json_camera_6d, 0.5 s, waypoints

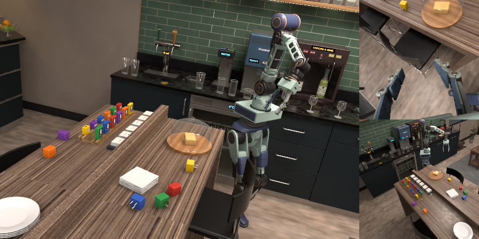R 504 -61 1821, -58 82 1, -52 -38 76, 74. Base. Camera 842, 12 -91 -39
{"arm": {"position": [0.504, -0.061, 1.821], "rotation": [-0.628, -0.434, -0.646, -0.524, -0.378, 0.763], "gripper": 0.074}, "base": [0.000, 0.000, 0.000]}

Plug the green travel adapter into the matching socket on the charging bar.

{"arm": {"position": [0.505, -0.060, 1.821], "rotation": [-0.627, -0.435, -0.646, -0.523, -0.380, 0.763], "gripper": 0.074}, "base": [0.159, 0.014, -0.196]}
